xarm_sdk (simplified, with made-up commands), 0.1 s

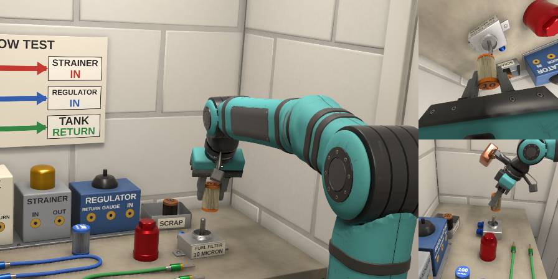R 681 -142 137, 43 -15 -89, 33 95 0, 37. Camera -510 595 580, 83 -51 -22, -51 -86 7
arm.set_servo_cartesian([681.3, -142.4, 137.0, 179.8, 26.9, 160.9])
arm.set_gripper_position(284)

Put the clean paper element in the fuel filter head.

arm.set_servo_cartesian([685.5, -129.0, 137.5, 179.8, 28.2, 167.5])
arm.set_gripper_position(230)
